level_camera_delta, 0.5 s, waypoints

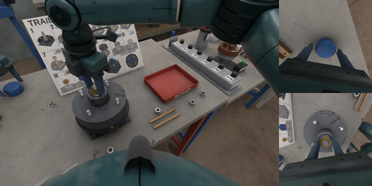R -135 296 286, -1 100 -1, 83 0 -56, 40. L -555 417 410, 1 100 1, 26 -1 97, 80. Base. Camera 450, 0 75 66, 100 0 0

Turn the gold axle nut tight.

R500500500499368501500 L500507500500500501500 B500500500
